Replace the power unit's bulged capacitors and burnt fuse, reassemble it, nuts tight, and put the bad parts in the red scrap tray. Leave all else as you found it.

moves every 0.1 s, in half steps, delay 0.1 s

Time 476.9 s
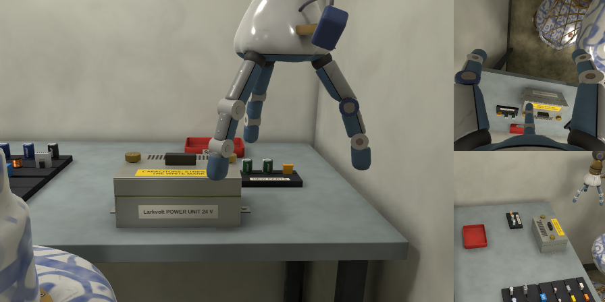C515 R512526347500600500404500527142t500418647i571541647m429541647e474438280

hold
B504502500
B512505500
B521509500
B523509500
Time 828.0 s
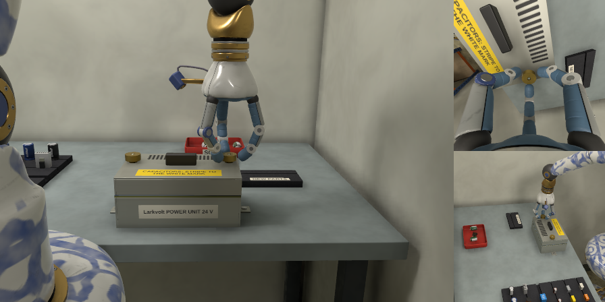C515 R501543409500600500563500578032t500476647i521512646m480512647e456436358

R500498500500382500500
R500500500498382501500
R500500500498384501500
R500500500500384500500
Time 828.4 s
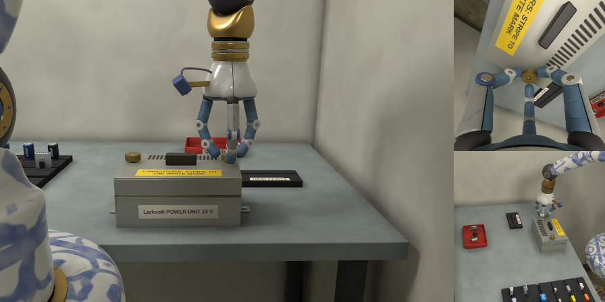C515 R501543409500600500479500598032t500476647i521512646m480512647e459435356

R500500500500384500500
R500500500500382500500
R500500500500382500500
R500502500500384500500
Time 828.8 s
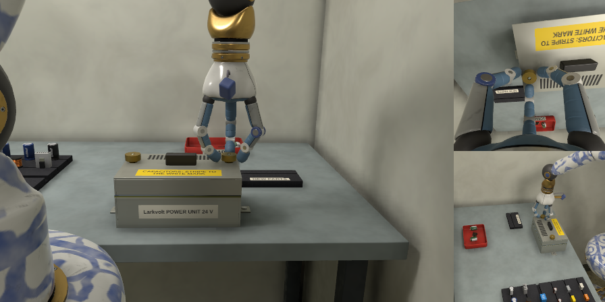C515 R501543409500600500411500545032t500476647i521512646m480512647e463435354

R502504499500392500500
R500502500500432500500
R500500500500476500500
hold
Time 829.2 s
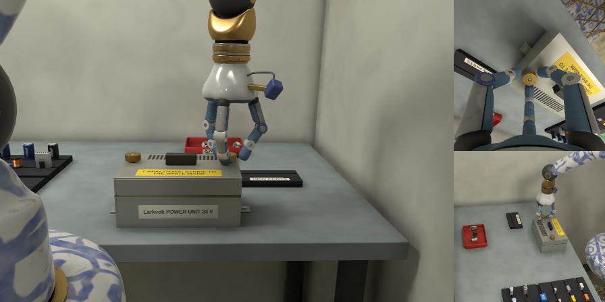C515 R501544409500600500403500474032t500476647i521512646m480512647e466435352

hold
Rt500503500i498499500m502499500
Rt500505500i496498500m504498500
Rt500505500i496498500m504498500
R500500500500502500500t500505500i496498500m504498500
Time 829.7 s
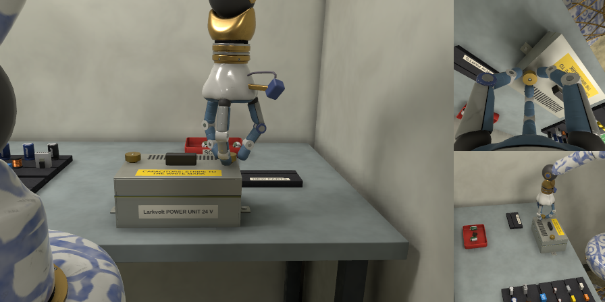C515 R501544409500600500404500473028t500478647i520511646m481511647e466435352

R500500500500504500500t500505500i496498500m504497500
R500500500500510500500t500500499i499500500m502499500
R500500500500542500500t500506497i492496496m508495496
R499500498500576500500t500513494i484491491m516491491
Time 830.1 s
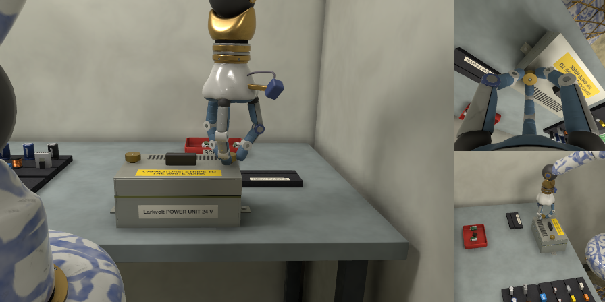C515 R501544409500600500403500476022t500482647i517510647m484509647e466435352

R498500501500590500500t500518491i478488486m521487486
R498498501500594500500i479490487
R500498500500594500500e481500511
R500498500500594500500i478493488
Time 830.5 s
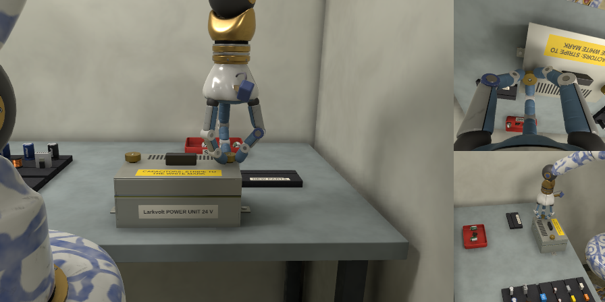C515 R501544409500600500408500539019t500483646i517506646m486509646e464435354

R498498501500594500500t500516492m519486487
R498498501500594500500
R498498501500592500500
R499498503502592499500
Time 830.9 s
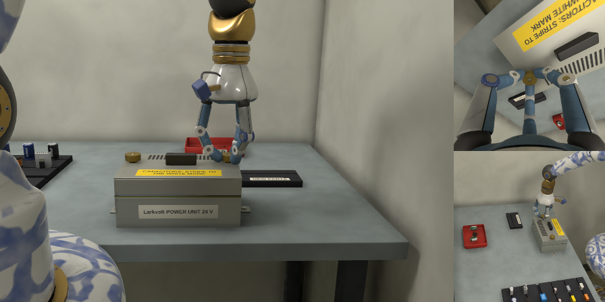C515 R501544409500600500456500590019t500483646i516507646m486509646e460436356

R499496503502594499500
R499496503500594500500
R501498502500594500500
R501496502502594499500i478494489m519486487
